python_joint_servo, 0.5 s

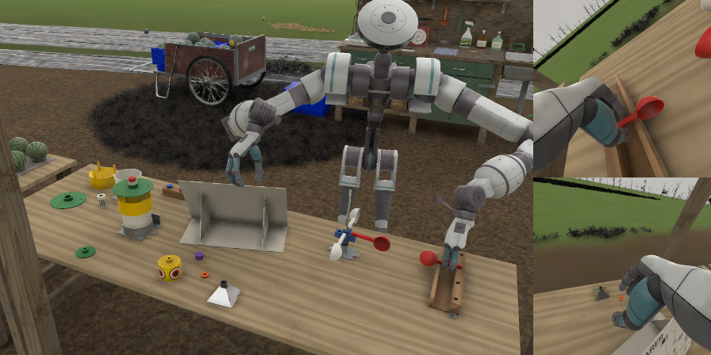R joints 58 57 -23 111 40 -89 79, 746 -421 341, 26 27 -93, 70 -71 -1, 50, tips 21 23 153, 30 93 154, 6 93 154. L joints 71 65 -76 109 42 -47 47, 671 306 57, -1 0 -100, -98 20 1, 25, tips 21 -36 153, 30 -80 154, 6 -81 154. Torso joints 509. Base. Camera 2161 -46 1085, -87 -19 -45, -22 98 1
right.servo_j([1.011, 0.993, -0.396, 1.938, 0.690, -1.560, 1.383])
right.gripper.move(0.050)
right.move_thumb(0.021, 0.023, 0.153)
right.move_index(0.030, 0.093, 0.154)
right.move_middle(0.006, 0.093, 0.154)
left.servo_j([1.240, 1.127, -1.326, 1.901, 0.730, -0.823, 0.813])
left.gripper.move(0.025)
left.move_thumb(0.021, -0.036, 0.153)
left.move_index(0.030, -0.080, 0.154)
left.move_middle(0.006, -0.081, 0.154)
torso.move(0.509)
base.move(0.000, 0.000, 0.000)

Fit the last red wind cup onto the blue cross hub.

right.move_middle(0.006, 0.094, 0.154)
left.gripper.move(0.010)
left.move_thumb(0.022, -0.044, 0.153)
left.move_index(0.030, -0.073, 0.154)
left.move_middle(0.006, -0.074, 0.154)
